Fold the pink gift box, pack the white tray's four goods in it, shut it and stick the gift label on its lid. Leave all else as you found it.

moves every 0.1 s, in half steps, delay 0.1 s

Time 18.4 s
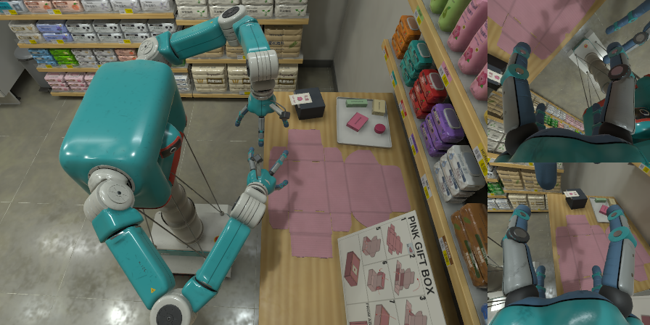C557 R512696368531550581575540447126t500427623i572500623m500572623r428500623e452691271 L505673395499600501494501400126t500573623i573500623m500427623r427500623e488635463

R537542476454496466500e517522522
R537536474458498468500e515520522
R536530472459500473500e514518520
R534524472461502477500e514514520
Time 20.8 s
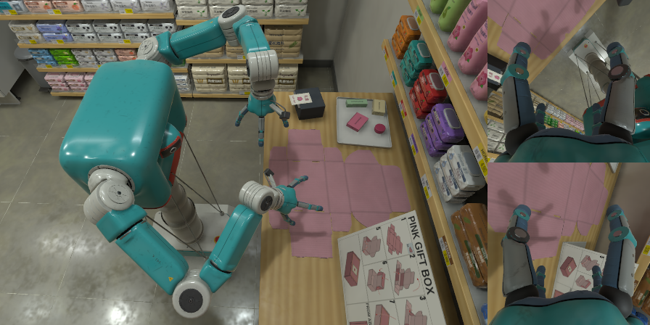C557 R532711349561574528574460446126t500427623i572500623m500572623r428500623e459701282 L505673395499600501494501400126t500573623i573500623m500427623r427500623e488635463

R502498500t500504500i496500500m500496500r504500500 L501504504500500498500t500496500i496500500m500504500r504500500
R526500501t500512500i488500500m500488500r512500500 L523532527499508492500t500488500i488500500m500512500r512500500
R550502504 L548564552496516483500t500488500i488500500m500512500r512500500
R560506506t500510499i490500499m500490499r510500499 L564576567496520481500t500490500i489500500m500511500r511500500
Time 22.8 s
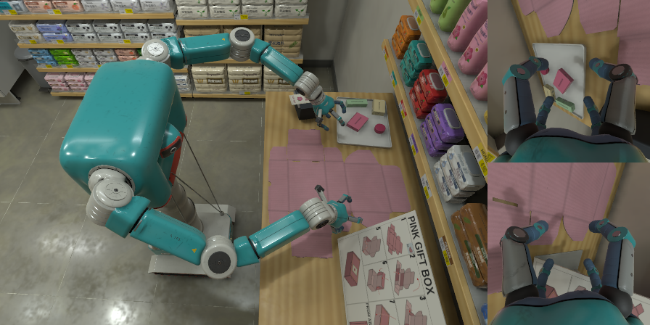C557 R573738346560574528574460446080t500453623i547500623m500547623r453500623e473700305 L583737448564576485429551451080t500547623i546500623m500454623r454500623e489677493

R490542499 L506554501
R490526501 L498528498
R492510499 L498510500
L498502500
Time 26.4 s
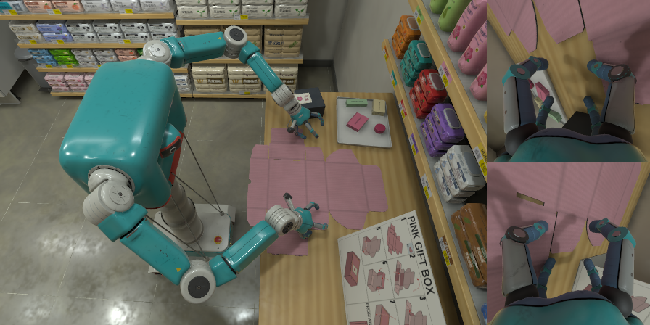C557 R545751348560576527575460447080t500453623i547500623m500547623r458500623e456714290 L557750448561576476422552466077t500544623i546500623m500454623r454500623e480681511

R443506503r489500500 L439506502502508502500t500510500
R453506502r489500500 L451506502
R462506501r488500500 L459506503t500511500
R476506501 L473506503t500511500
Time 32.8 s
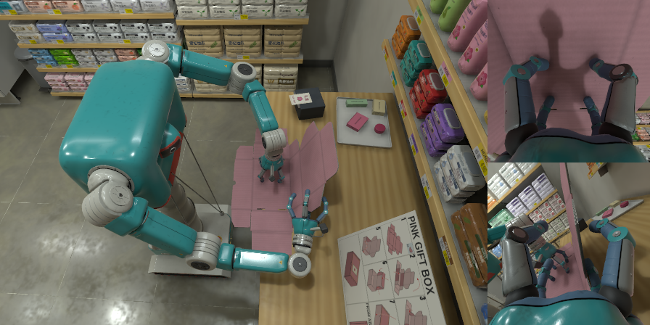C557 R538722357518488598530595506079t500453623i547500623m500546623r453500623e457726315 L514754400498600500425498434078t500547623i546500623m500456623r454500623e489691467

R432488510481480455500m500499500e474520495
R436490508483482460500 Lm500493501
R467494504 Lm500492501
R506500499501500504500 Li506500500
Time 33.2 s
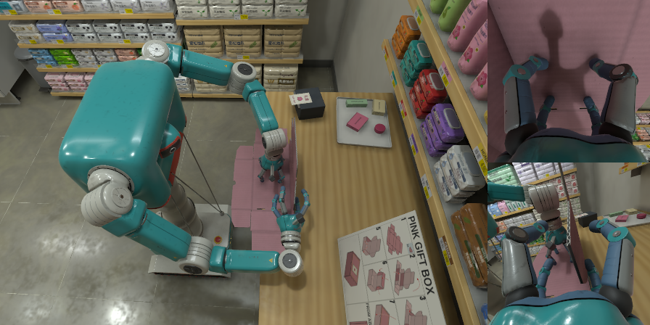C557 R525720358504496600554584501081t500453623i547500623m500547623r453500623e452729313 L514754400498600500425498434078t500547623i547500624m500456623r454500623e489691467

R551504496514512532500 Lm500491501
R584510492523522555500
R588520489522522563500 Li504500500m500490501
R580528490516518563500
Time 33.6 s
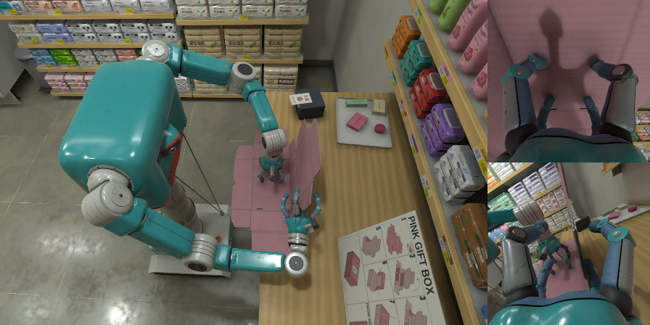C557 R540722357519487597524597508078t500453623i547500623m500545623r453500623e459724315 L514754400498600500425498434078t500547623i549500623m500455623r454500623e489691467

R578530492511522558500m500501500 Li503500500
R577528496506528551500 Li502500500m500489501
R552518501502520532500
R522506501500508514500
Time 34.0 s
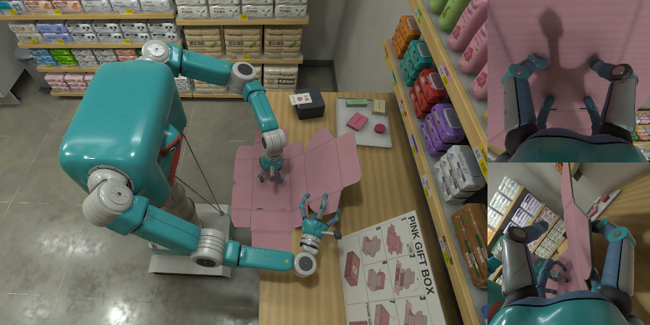C557 R555728356538492592490599512080t500453623i547500623m500546623r453500623e464719317 L514754400498600500425499434078t500547623i549500623m500455623r454500623e489691467

Li501500500m500488500
hold
Li501500500m500487500
Li499500500
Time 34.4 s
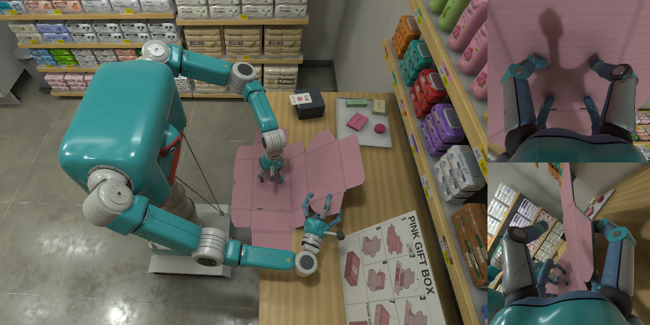C557 R555728356539493592489599512080t500453623i547500623m500546623r453500623e464719317 L514754400498600500425498434078t500547623i549500623m500455623r454500623e489691467

Rm500500501 Lm500487501
Lm500486501
R502500500
R504500500 Li498500500
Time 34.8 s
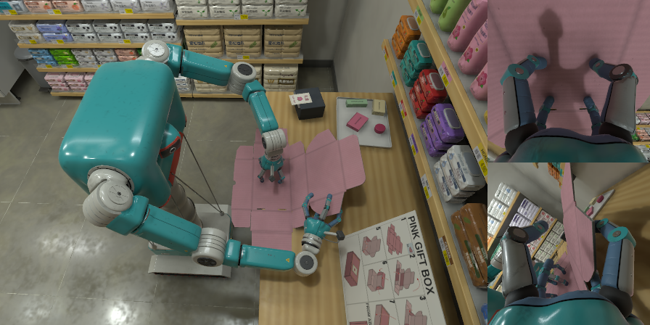C557 R555729356539493592489599512080t500453623i547500623m500547624r453500623e464719317 L514754400498600500425498434079t500547623i549500623m500454623r454500623e489691467

Rm500500499 Lm500486501
Li497500501
Lm500486501
Li497500501m500485501
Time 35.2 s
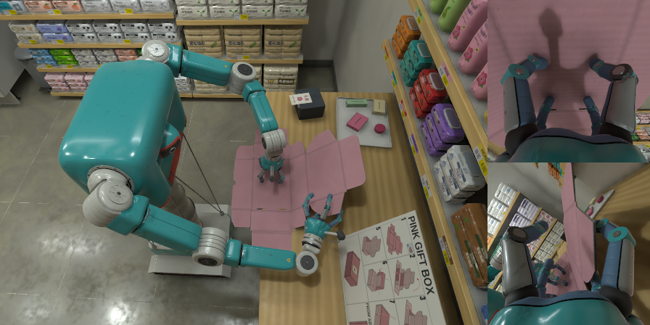C557 R556729356539493592489599512081t500453623i547500623m500547623r453500623e465718317 L514754400498600500425499434079t500547623i548500623m500454623r454500623e489691467

Rm500499500 L500496516t500507500i505500500m500477498r492500500
L502460534496500503500t500516500i516500500m500466495r484500500
R500498502 L504432561479500503500t500516500i517500499m500477495r483500500
L508436596454500500500i512500499m500498500
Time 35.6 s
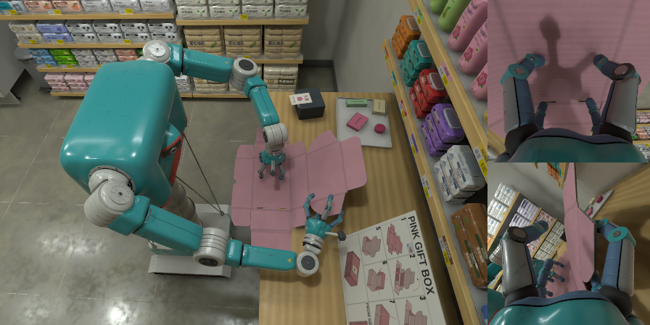C557 R556729356539493592489599512080t500453623i547500623m500547623r453500623e465718317 L515747407496600494425493434120t500560623i560500624m500426620r441500623e490688478

L512456627431498501500m500509503
L515468641419498502500m500510503e393546694
L516476631423498500500
R498498498500502500500 L513486608442498499500
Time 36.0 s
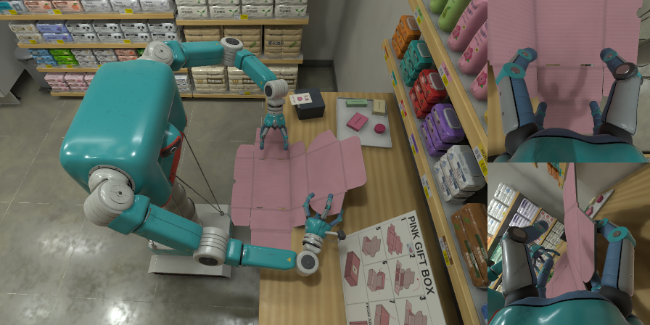C557 R556729356539493592489599512080t500453623i547500623m500547623r453500623e465718317 L519739434496581442427458447116t500564623i564500623m500434623r436500623e470695517

R498498498 L509508576466498500500m500502500
R498498500 L504542545486500500500
L501558522
L497552508500500500500
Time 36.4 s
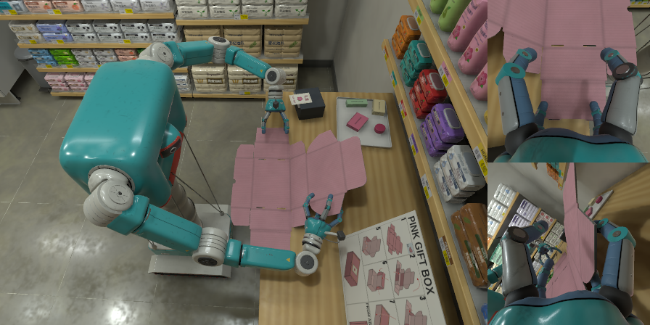C557 R556729356540493591489599512080t500453623i547500623m500547623r453500623e464719317 L520746445496571429427450454114t500564623i564500623m500436623r436500623e462701523

R488494500501494494500 L496536501
R470492498502482482500 L498534500
R456486500500476468500 Lm500499500
R441472507494480453500 L498534500r497500501
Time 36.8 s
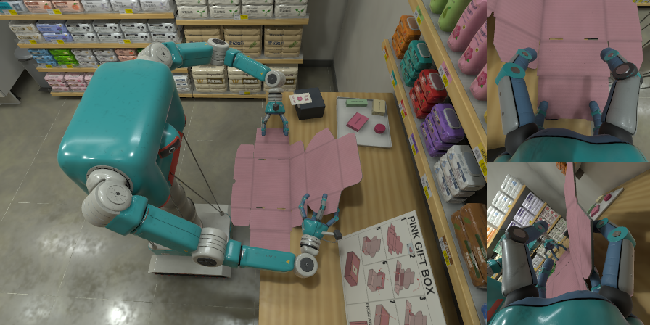C557 R549727356528488595501599512080t500453623i547500623m500547623r453500623e465718316 L520747446496571430427450453113t500564623i564500623m500437623r438500622e462702522

R430466509487482446500e460544497 Lm500498500
R426470511483480443500e464536497
R424480511481478445500 Lm500497501r496500501
R422488508478476447500
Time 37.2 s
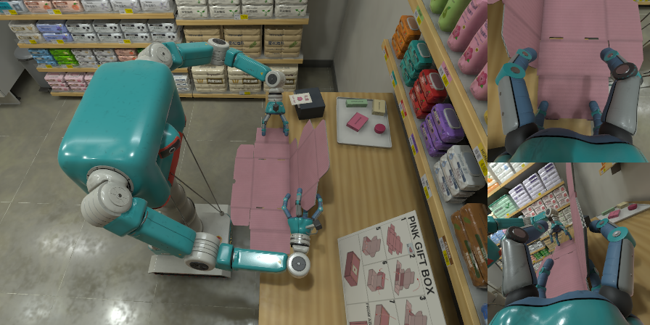C557 R532721358509492599541591504081t500453623i547500623m500548623r453500623e456726314 L520747446496572430427450453113t500564623i564500623m500438623r438500623e462702522

R420498508476476447500 Lm500496500r495500501
R420508508476474449500
R421518506476472453500m500497500 Lm500495499
R423528502473472454500m500496500e469510462 Lm500494499r494500500
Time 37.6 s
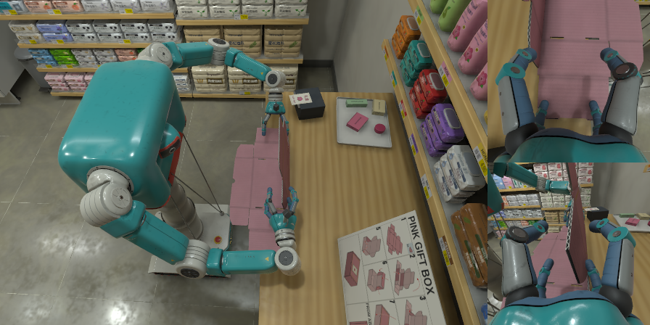C557 R514723359490511599573568500083t500453623i547500623m500549623r453500623e449731310 L521747446496572431428450453112t500564623i564500623m500438624r438500624e462701522

R431532501475472459500m500495500e471500444
R444532499480474467500e476496453 Lm500493499
R454532498483478476500m500495500e481500471 Lr493500499
R460534499482480480500m500495500e483496472 Lm500492498
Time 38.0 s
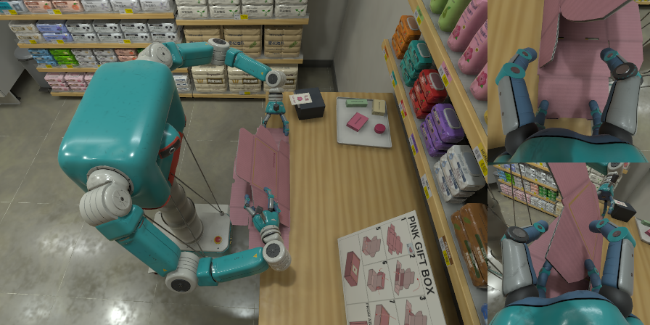C557 R499730358477531592588546507081t500453623i547500623m500548623r453500623e443731300 L520747446496572431427450453112t500564623i564500623m500438624r438500624e462701522

R468534500484482484500e488490468
R476534499487486490500 Lm500491498r492500499
R484526500490490497500m500495500 Lm500491497
R496510501496496501500 Lm500490497
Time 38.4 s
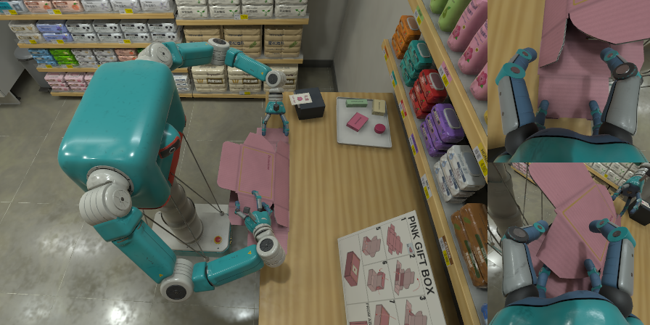C557 R493737358471542586592537513081t500453623i547500623m500548623r453500623e441730296 L520747446495572431427450453112t500564623i564500623m500438624r437500624e462701522

R518486504507508511500 Lr491500498
R550456506519524527500m500495501 Lm500489497
R576440506528534538500
R586444505531534544500m500500501 Lr490500498
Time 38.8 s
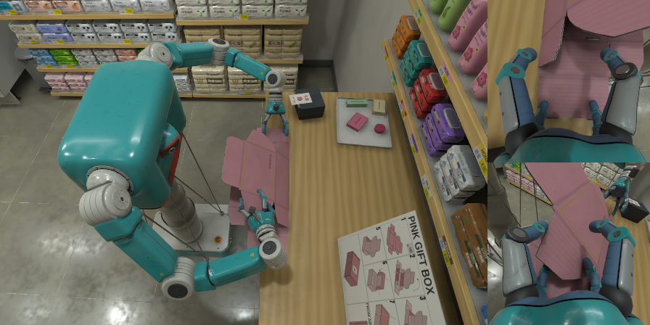C557 R502729358478527594586550505078t500451623i547500623m500543623r453500623e444729298 L520747446496572431427450453113t500564623i564500623m500437623r438500624e462701522

R588456503530534548500m500503500
R591466501528532552500m500504500 Lm500489497r489500498
R589476495526528552500m500504499
R590488491526526554500m500504499 Lr489500497
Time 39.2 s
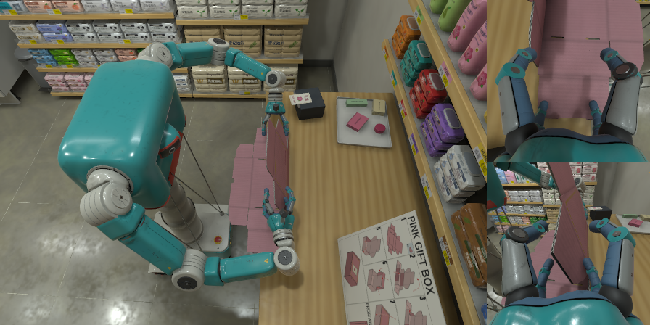C557 R521721358496502600562578501079t500453623i547500623m500545623r453500623e452726304 L520747446496572431427450453113t500564623i564500623m500437623r438500624e462701522

R587500481524524553500 Lr488500497
R581510466522524553500m500501500 Lm500488496
R570512444516520546500
R550512420510514535500m500499500 Lr487500497
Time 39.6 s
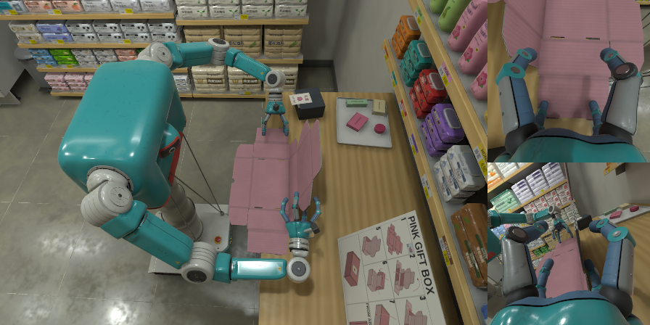C557 R538722350515488598528596507081t500453623i547500623m500548623r453500623e459721306 L520747446496572431427450453113t500564623i564500623m500437623r437500623e462701522

R533510417505508523500 Lm500487496
R515506443502504512500m500499500
R507502473 Lr486500496
hold
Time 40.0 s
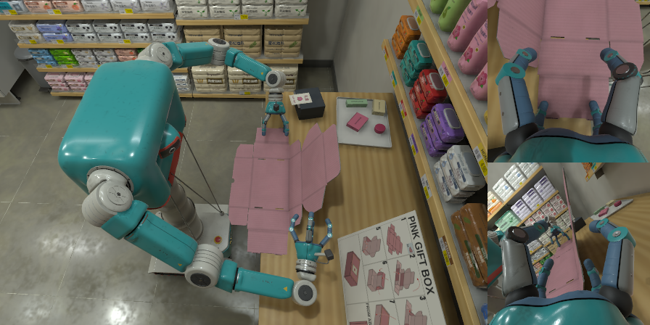C557 R542723337521487597518598509080t500453623i547500623m500547623r453500623e463714302 L520747446496572431427450453113t500564623i564500623m500437623r437500623e462701522

R504500500 Lm500486496
Lr485500496
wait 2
Lm500485496
R506502503 Lr484500496
hold
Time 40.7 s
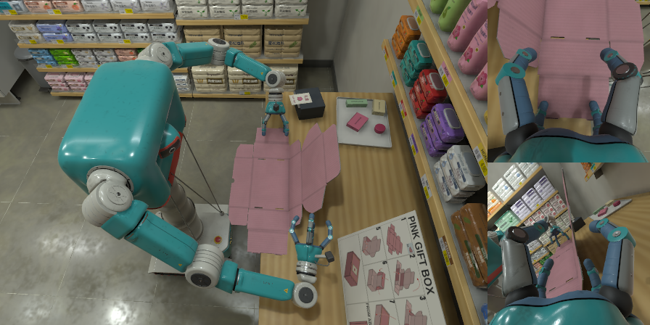C557 R542723337521487597518598509080t500453623i547500623m500547623r453500623e463714302 L520747446496572431427450453113t500564623i564500623m500437623r437500623e462701522

hold
R504500502 Lr483500495
Lm500484495
R502500502498500498500t500503500i497500500m500496500r503500500 L496528500t500496500i496500500m500493498r493500498
R485502494482494482500t500505500i495500500m500495500r505500500 L494488499498500498500t500488500i487500500m500508500r508500500
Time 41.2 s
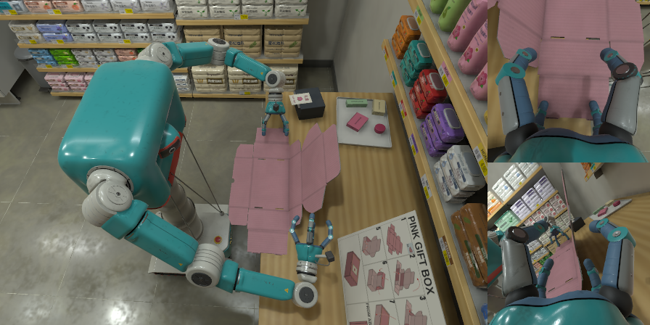C557 R542723337521487597519598509079t500454623i546500623m500546623r454500623e463714302 L520747446496572431427450453112t500563623i564500623m500437623r437500623e462701522

R464504485463490461500 L486440496502496498500t500488500m500510500r511500500
R453502486457488456500t500507499i490500499m500490499r510500499 L463408477518486498500t500491500i487500500m500512500r512500500
R453504488458486463500t500501500i499500500m500499500r502500500e470510470 L432412463540474501500t500495500i494500500m500511500r511500500
R459508493458486468500 L425436454546464504500t500497500i495500500m500505500r505500500
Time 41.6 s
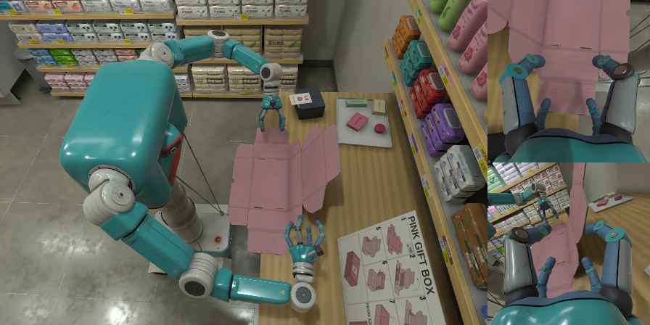C557 R534725334511512599546587484065t500460623i539500623m500539622r461500623e457716295 L513732442502583444433459438089t500551623i549500623m500448623r448500623e464690527

R462514499455488470500r497500500 L436460448541456507500t500497500m500505500r505500500
R460516501455490474500 L447474437533448508500t500503500i492500500m500506500r507500500
R459516503454494480500 L455482428527440509500t500490500i477500497m500523497r523500497
R463518522449496486500 L461488425519434510500t500497500i501500500m500501500r501500500
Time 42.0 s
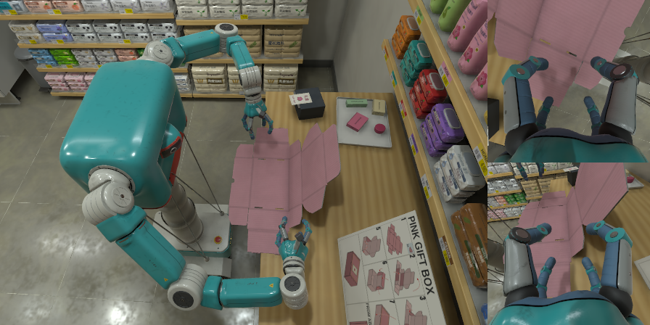C557 R525730334510544589563566461070t500458623i542500623m500542623r459500623e449717287 L501726429513595472465478409078t500549623i541500623m500457623r458500623e477684515

R465522550444496493500 L465494425511434509500i506500500r495500500
R469528585437496502500e519490508 L467498429503432506500
R473532618433496508500e555484541 L468502435498430502500
R480536630438498510500e574480568 L466508437496432498500t500501500
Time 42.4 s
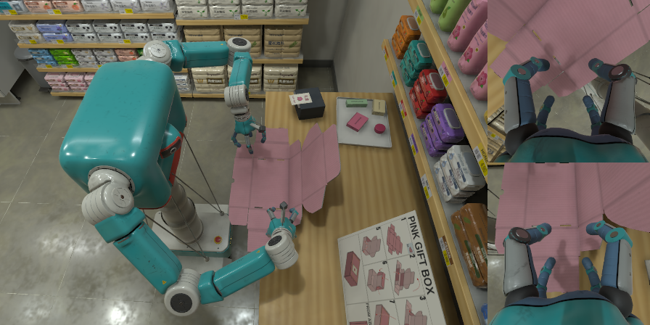C557 R519737351507580560566541437070t500458623i542500623m500542623r458500623e453715288 L494726414520597485515482403078t500546623i546500623m500454623r454500623e487687493

R488538624450500510500e572484584 L463514439495436493500e517516409
R495538604469500506500e554494583 L451534437494442481500e518496404
R500536583488500502500e530506566 L431568437492446467500e515488381
R501534559 L432586447492458467500e505488382
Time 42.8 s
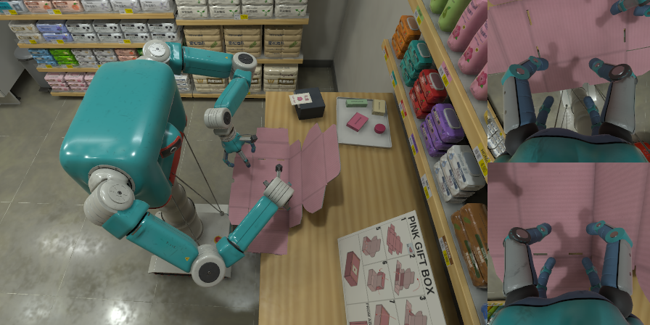C557 R518746374503593537564527428070t500458623i542500623m500542623r458500623e465713305 L483735400540592494552473419080t500547623i546500623m500453623r454500623e490687470

R499534536 L456590468495476479500e497494413
R501534522 L481586490497490490500e491514457
R501534510 L496578500e488532486
R498526502 L508560499
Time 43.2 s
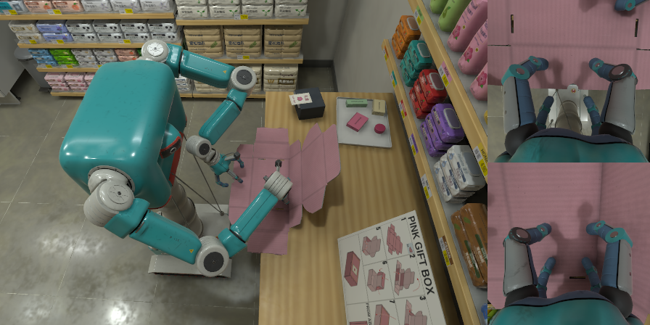C557 R518752379503593538564527428069t500458623i542500623m500541622r458500622e465715310 L478754396550586497557464426080t500547623i546500623m500453623r454500623e489690458

R498528500 L526536499
Rm500501502r500500502 L532508498500500502500
L524478499500500504500
Rm500502503r500500503 L518456498499500506500
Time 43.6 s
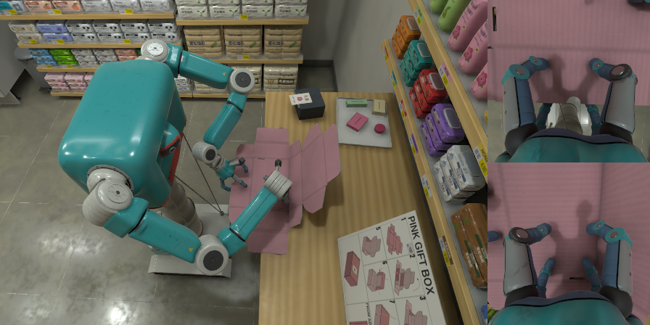C557 R518753379503593537564526428069t500458623i542500623m500541622r458500621e465715310 L483757396549587497558465426080t500547623i546500623m500453623r454500623e489690460

L518446498501500508500
Rr500500503 L524444499501500508500
R498528498r500500503 L535446496499500508500
Rm500503502r500500503 L545454496499498508500r503500500
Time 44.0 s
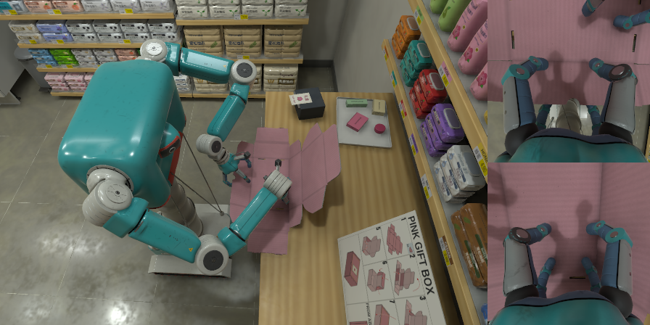C557 R518752379504593536564526428069t500458623i542500623m500541623r458500622e465715310 L487746395544590497559469426081t500547623i546500623m500452623r451500623e491682463

Rm500503502 L553460497499498508500m500501500
L557468495501498508500r504500501
Rm500504502 L563478496501498508500m500502500r505500501
Rr499500503 L565490496499500508500r506500501
